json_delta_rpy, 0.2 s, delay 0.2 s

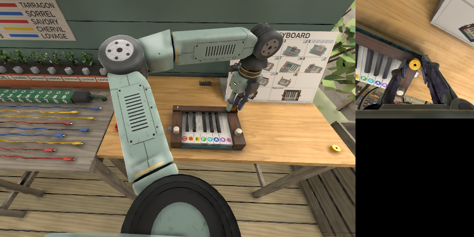R 635 -209 82, 0 0 -100, 41 -91 0, 33. Base. Camera 231 3 495, 62 3 -78, 4 -100 0

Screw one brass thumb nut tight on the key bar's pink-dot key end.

{"arm": {"position": {"x": -0.4, "y": 0.0, "z": 0.1}, "rotation": {"roll": 0.0, "pitch": 0.0, "yaw": 11.5}, "grip": 0.00}}
